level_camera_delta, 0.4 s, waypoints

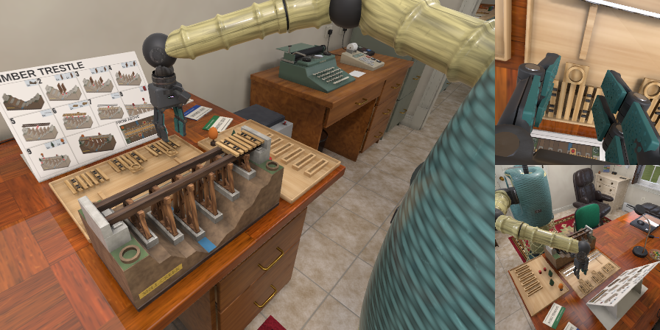R -214 422 754, 1 100 -1, -75 0 -66, 47. Base. Camera 525, 3 58 81, 100 -4 0

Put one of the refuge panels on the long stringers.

R497572502500490501500 B500500500
